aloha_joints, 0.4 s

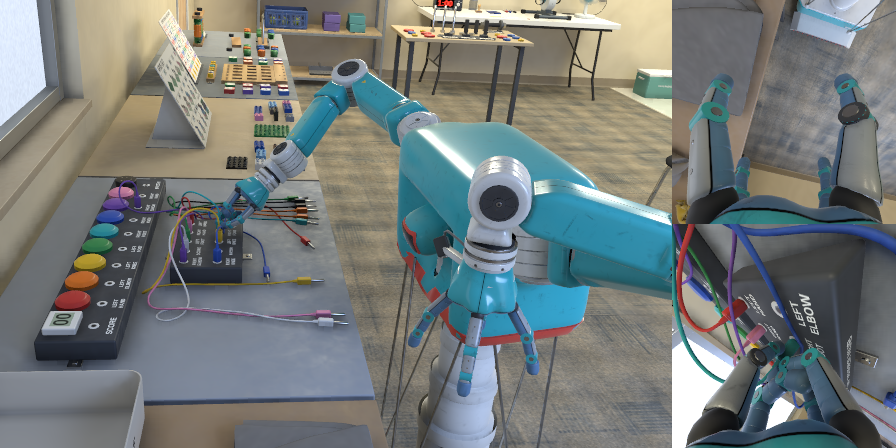R joints 72 96 -93 128 21 -27 -17, 490 -352 846, 75 24 -62, -37 93 -9, 7, tips 0 -8 126, -12 0 96, 0 13 122, 18 0 76. L joints 94 129 -67 131 -58 100 -94, 233 459 1025, 0 0 -100, -50 -87 0, 126, tips 0 73 123, 73 0 123, 0 -73 123, -73 0 123. Torso joints 338. Base. Camera 577 1105 1506, -22 -89 -41, -98 21 6
[1.648, 2.254, -1.175, 2.285, -1.018, 1.750, -1.635, 1.00, 0.000, 0.073, 0.123, 0.073, 0.000, 0.123, 0.000, -0.073, 0.123, -0.073, 0.000, 0.123, 1.262, 1.671, -1.615, 2.237, 0.369, -0.479, -0.290, 0.06, 0.000, -0.008, 0.126, -0.012, 0.000, 0.096, 0.000, 0.013, 0.122, 0.018, 0.000, 0.076, 0.338, 0.000, 0.000, 0.000]

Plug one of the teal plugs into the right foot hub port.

[1.648, 2.253, -1.175, 2.285, -1.018, 1.750, -1.634, 1.00, 0.000, 0.073, 0.123, 0.073, 0.000, 0.123, 0.000, -0.073, 0.123, -0.073, 0.000, 0.123, 1.255, 1.664, -1.618, 2.236, 0.364, -0.481, -0.286, 0.34, 0.000, -0.036, 0.128, -0.018, 0.000, 0.084, 0.000, 0.019, 0.123, 0.017, 0.000, 0.080, 0.338, 0.000, 0.000, 0.000]
